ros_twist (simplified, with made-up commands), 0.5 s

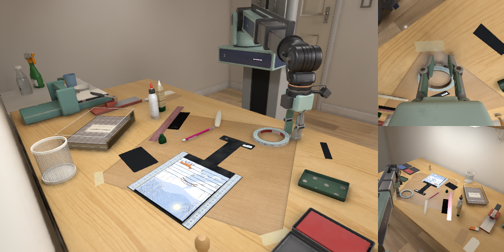R 485 513 15, 0 0 -100, 42 91 0, 31. Camera 1151 822 382, -56 -70 -44, -76 64 -5

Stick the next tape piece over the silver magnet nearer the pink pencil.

twist: {linear: {x: -0.010, y: 0.004, z: 0.000}, angular: {x: 0.00, y: 0.00, z: 0.00}}
gripper: {position: 0.031}
